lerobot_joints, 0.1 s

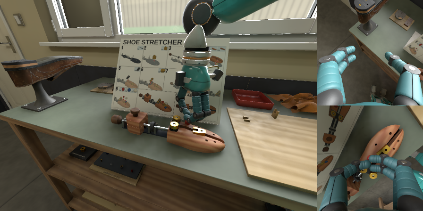R joints 103 51 -100 98 -85 64 51, 477 -130 62, 0 0 -100, -96 -27 0, 0, tips 0 -7 129, 12 6 130, -12 6 130. L joints 60 87 -31 126 -117 84 -21, 507 349 259, 60 16 -79, 26 -97 0, 69, tips 0 44 145, 12 -43 147, -12 -43 147. Torso joints 459. Base. Head -7 28. Camera 197 -11 254, 88 -11 -46, -12 -99 0
{"right_j1.pos": 103.2, "right_j2.pos": 50.6, "right_j3.pos": -100.4, "right_j4.pos": 98.2, "right_j5.pos": -85.3, "right_j6.pos": 64.3, "right_j7.pos": 51.2, "right_grip.pos": 0, "right_thumb_x.pos": 0.0, "right_thumb_y.pos": -6.8, "right_thumb_z.pos": 128.7, "right_index_x.pos": 11.5, "right_index_y.pos": 5.7, "right_index_z.pos": 130.0, "right_middle_x.pos": -11.5, "right_middle_y.pos": 5.6, "right_middle_z.pos": 129.8, "left_j1.pos": 59.7, "left_j2.pos": 87.0, "left_j3.pos": -31.1, "left_j4.pos": 125.8, "left_j5.pos": -117.3, "left_j6.pos": 84.2, "left_j7.pos": -20.8, "left_grip.pos": 55, "left_thumb_x.pos": 0.0, "left_thumb_y.pos": 43.9, "left_thumb_z.pos": 145.5, "left_index_x.pos": 11.5, "left_index_y.pos": -42.6, "left_index_z.pos": 146.7, "left_middle_x.pos": -11.5, "left_middle_y.pos": -42.5, "left_middle_z.pos": 146.6, "t1.pos": 459.2, "forward.pos": 0.0, "left.pos": 0.0, "turn_left.pos": 0.0, "pan.pos": -7.0, "tilt.pos": 27.5}

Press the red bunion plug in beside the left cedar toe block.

{"right_j1.pos": 103.3, "right_j2.pos": 50.0, "right_j3.pos": -102.0, "right_j4.pos": 97.7, "right_j5.pos": -85.4, "right_j6.pos": 62.7, "right_j7.pos": 51.3, "right_grip.pos": 0, "right_thumb_x.pos": 0.0, "right_thumb_y.pos": 5.2, "right_thumb_z.pos": 120.7, "right_index_x.pos": 11.5, "right_index_y.pos": -4.3, "right_index_z.pos": 124.0, "right_middle_x.pos": -11.5, "right_middle_y.pos": -4.4, "right_middle_z.pos": 123.8, "left_j1.pos": 59.8, "left_j2.pos": 87.0, "left_j3.pos": -31.0, "left_j4.pos": 125.8, "left_j5.pos": -117.3, "left_j6.pos": 84.3, "left_j7.pos": -20.8, "left_grip.pos": 55, "left_thumb_x.pos": 0.0, "left_thumb_y.pos": 43.9, "left_thumb_z.pos": 145.5, "left_index_x.pos": 11.5, "left_index_y.pos": -42.7, "left_index_z.pos": 146.7, "left_middle_x.pos": -11.5, "left_middle_y.pos": -42.9, "left_middle_z.pos": 146.7, "t1.pos": 459.0, "forward.pos": -0.1, "left.pos": -0.2, "turn_left.pos": 0.0, "pan.pos": -6.9, "tilt.pos": 27.5}
